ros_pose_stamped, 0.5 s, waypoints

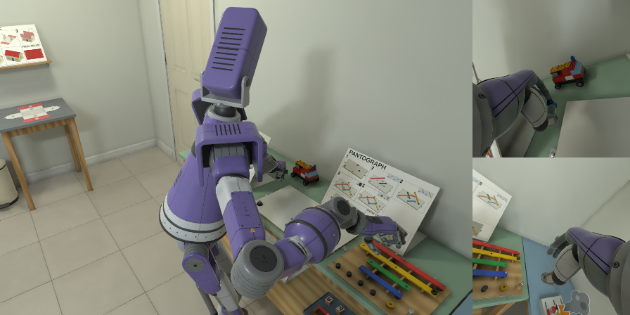R 458 -317 290, 40 -9 -91, 92 4 40, 42, tips 15 18 124, 24 75 125, 6 76 125, -10 40 66. L 333 405 76, 21 20 -96, -47 -84 -28, 4, tips 18 -33 106, 18 -58 108, 7 -45 63, -10 -43 56. Base. Camera -37 -983 981, 9 87 -48, 99 -11 -1
right_pose: {position: {x: 0.4576, y: -0.3168, z: 0.2905}, orientation: {x: 0.685, y: 0.698, z: 0.109, w: 0.179}}
right_gripper: {position: 0.0423}
right_thumb: {thumb_x: 0.0151, thumb_y: 0.0180, thumb_z: 0.1240}
right_index: {index_x: 0.0239, index_y: 0.0750, index_z: 0.1254}
right_middle: {middle_x: 0.0062, middle_y: 0.0756, middle_z: 0.1249}
right_ring: {ring_x: -0.0098, ring_y: 0.0403, ring_z: 0.0661}
left_pose: {position: {x: 0.3326, y: 0.4046, z: 0.0760}, orientation: {x: -0.955, y: 0.257, z: -0.075, w: 0.125}}
left_gripper: {position: 0.0040}
left_thumb: {thumb_x: 0.0178, thumb_y: -0.0329, thumb_z: 0.1063}
left_index: {index_x: 0.0182, index_y: -0.0585, index_z: 0.1083}
left_middle: {middle_x: 0.0066, middle_y: -0.0453, middle_z: 0.0628}
left_ring: {ring_x: -0.0100, ring_y: -0.0431, ring_z: 0.0558}
base: {forward: 0.0000, left: 0.0000, turn_left: 0.000}

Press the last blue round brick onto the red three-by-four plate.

right_pose: {position: {x: 0.4575, y: -0.3165, z: 0.2908}, orientation: {x: 0.685, y: 0.698, z: 0.109, w: 0.179}}
right_gripper: {position: 0.0419}
right_thumb: {thumb_x: 0.0146, thumb_y: 0.0176, thumb_z: 0.1240}
right_index: {index_x: 0.0243, index_y: 0.0748, index_z: 0.1254}
right_middle: {middle_x: 0.0062, middle_y: 0.0751, middle_z: 0.1249}
right_ring: {ring_x: -0.0097, ring_y: 0.0403, ring_z: 0.0662}
left_pose: {position: {x: 0.4394, y: 0.4637, z: 0.0910}, orientation: {x: -0.994, y: 0.062, z: -0.034, w: 0.078}}
left_gripper: {position: 0.0000}
left_thumb: {thumb_x: 0.0178, thumb_y: -0.0372, thumb_z: 0.1039}
left_index: {index_x: 0.0193, index_y: -0.0513, index_z: 0.1048}
left_middle: {middle_x: 0.0067, middle_y: -0.0445, middle_z: 0.0634}
left_ring: {ring_x: -0.0099, ring_y: -0.0423, ring_z: 0.0565}
base: {forward: 0.0001, left: -0.0003, turn_left: 0.000}
